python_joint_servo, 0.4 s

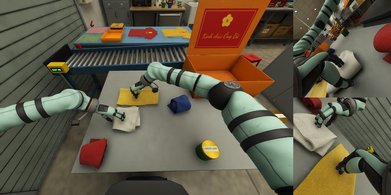R joints 94 26 -77 59 133 -62 -35, 596 63 21, 0 4 -100, -1 100 4, 0, tips 12 44 103, 18 39 104, 3 36 104. L joints 60 76 -58 115 133 -50 -46, 441 152 25, 0 -24 -97, -1 97 -24, 50, tips 13 -8 105, 17 -70 105, 4 -71 105. Torso joints 150. Base. Head 0 36. Camera 213 2 475, 64 0 -77, 0 -100 0
right.servo_j([1.640, 0.458, -1.350, 1.021, 2.316, -1.075, -0.611])
right.gripper.move(0.000)
right.move_thumb(0.012, 0.044, 0.103)
right.move_index(0.018, 0.039, 0.104)
right.move_middle(0.003, 0.036, 0.104)
left.servo_j([1.048, 1.326, -1.018, 2.011, 2.327, -0.866, -0.806])
left.gripper.move(0.050)
left.move_thumb(0.013, -0.008, 0.105)
left.move_index(0.017, -0.070, 0.105)
left.move_middle(0.004, -0.071, 0.105)
torso.move(0.150)
base.move(0.000, 0.000, 0.000)
head.move(0.001, 0.621)

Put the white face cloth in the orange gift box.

right.servo_j([1.646, 0.461, -1.348, 1.025, 2.318, -1.080, -0.603])
right.move_thumb(0.016, 0.057, 0.092)
right.move_index(0.016, 0.028, 0.097)
right.move_middle(0.004, 0.033, 0.101)
